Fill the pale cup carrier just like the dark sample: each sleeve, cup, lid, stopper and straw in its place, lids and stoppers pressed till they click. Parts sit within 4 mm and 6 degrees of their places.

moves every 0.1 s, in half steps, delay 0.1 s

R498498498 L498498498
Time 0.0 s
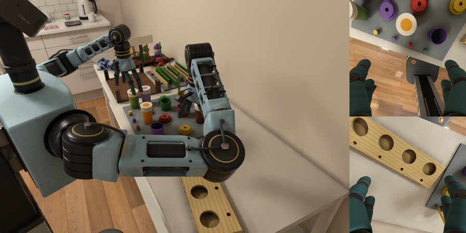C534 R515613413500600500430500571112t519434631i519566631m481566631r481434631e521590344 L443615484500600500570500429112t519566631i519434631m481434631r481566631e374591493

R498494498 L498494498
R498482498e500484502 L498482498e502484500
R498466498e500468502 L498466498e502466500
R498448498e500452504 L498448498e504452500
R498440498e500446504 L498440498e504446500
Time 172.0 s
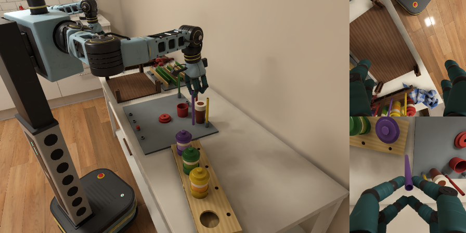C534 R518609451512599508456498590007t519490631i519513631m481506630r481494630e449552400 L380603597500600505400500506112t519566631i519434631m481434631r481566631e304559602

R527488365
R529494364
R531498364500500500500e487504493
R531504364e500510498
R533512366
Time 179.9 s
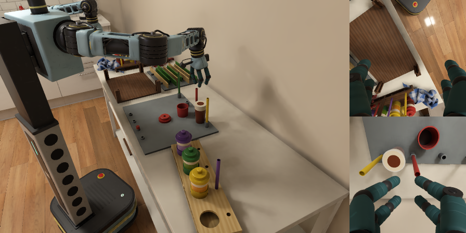C534 R524625512512599506456500590022t519481631i519519631m481519631r481481631e480561442 L380603597500600505400500506112t519566631i519434631m481434631r481566631e304559602

hold
R498502502
hold
hold
hold
hold
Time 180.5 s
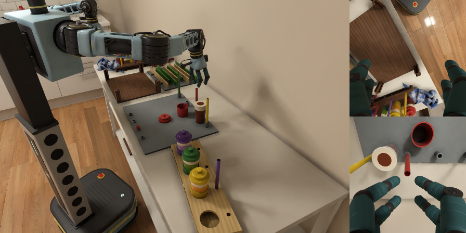C534 R523627514512599507456499590022t519481631i519519631m481519631r481481631e480562444 L380603597500600505400500506112t519566631i519434631m481434631r481566631e304559602

hold
R498498496
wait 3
R500512498
R500524498
R498538498
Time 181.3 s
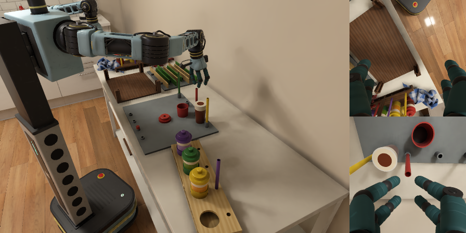C534 R524629514512599506456500590022t519481631i519519631m481519631r481481631e480562444 L380603597500600505400500506112t519566631i519434631m481434631r481566631e304559602

R498542500500500498500
R496538500
R498530500
R498518498
R498508498500500500500
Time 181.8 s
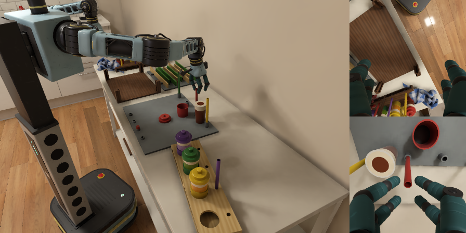C534 R523636514513599506456500590022t519481631i519519631m481519631r481481631e480565445 L380603597500600505400500506112t519566631i519434631m481434631r481566631e304559602

R498500498
Rt500505500i500495500m500495500r500505500
hold
Ri500495500m500495500r500505500
Rt500505500i500495500m500495500r500505500
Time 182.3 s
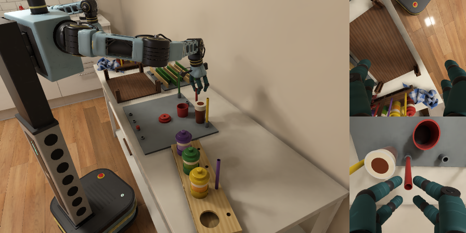C534 R523636514513599506456500590013t519485631i519514631m481515631r481485631e480565445 L380603597500600505400500506112t519566631i519434631m481434631r481566631e304559602

Rt500505500i500495500m500495500r500505500
Rt500505500i500495500m500495500r500505500
Rt500499500i500500499m500495500r500505500
Ri500500499m500495500r500505500
Rm500495500r500505500
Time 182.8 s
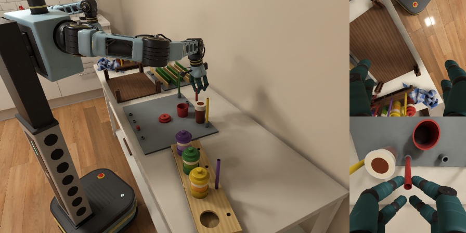C534 R523636514513599506456500590011t519487631i519513631m481508631r481492631e480565445 L380603597500600505400500506112t519566631i519434631m481434631r481566631e304559602

Rt500504499i500496499m500498499r500502499
R498496498t500507498i500490497m500494497r500506497
R498484498t500510496i500486495m500489494r500511494
R498470498i500485494m500489494r500511494
R498460500t500509496
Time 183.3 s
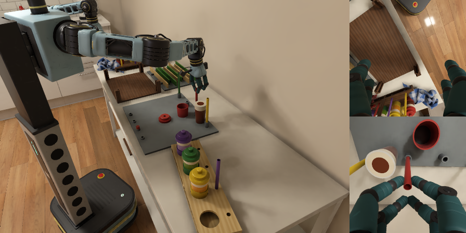C534 R523634514513599506456500590007t519489631i519512631m481506630r481494630e480564444 L380603597500600505400500506112t519566631i519434631m481434631r481566631e304559602

R498456500
R498454498
R498456498
R498468498
hold
